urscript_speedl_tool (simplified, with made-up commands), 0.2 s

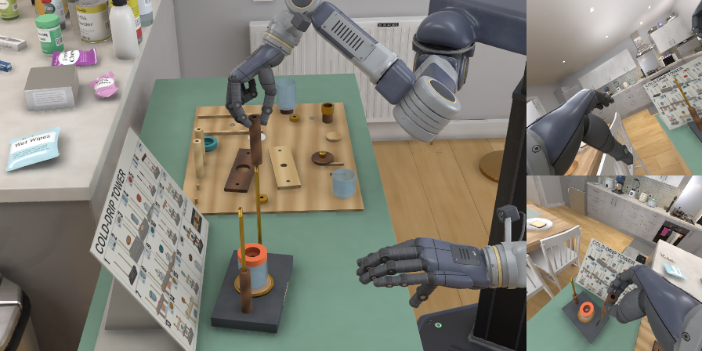R -38 645 1192, 6 93 -36, -99 0 -17, 15, tips 15 31 124, 24 61 125, 6 61 125, -10 42 57, -22 42 52. L 166 724 817, -71 69 12, 70 71 9, 96, tips 15 12 123, 21 -106 124, 4 -106 125, -13 -107 122, -28 -104 102. Base. Camera 1013, -2 54 84, 100 3 0

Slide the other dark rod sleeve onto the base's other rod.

right: speedl(in_tool([-0.011, -0.002, 0.019, 0.00, 0.00, 0.00]), a=5)
right: rq_move(254)
right: set_thumb([0.000, 0.000, 0.000])
right: set_index([0.000, 0.000, 0.000])
right: set_middle([0.000, 0.000, 0.000])
right: set_ring([0.000, 0.000, 0.000])
right: set_little([0.000, 0.000, 0.000])
left: speedl(in_tool([0.000, 0.000, 0.000, 0.00, 0.00, 0.00]), a=5)
left: rq_move(0)
left: set_thumb([0.000, 0.000, 0.000])
left: set_index([0.000, 0.000, 0.000])
left: set_middle([0.000, 0.000, 0.000])
left: set_ring([0.000, 0.000, 0.000])
left: set_little([0.000, 0.000, 0.000])
set_base([0.000, 0.000, 0.00])
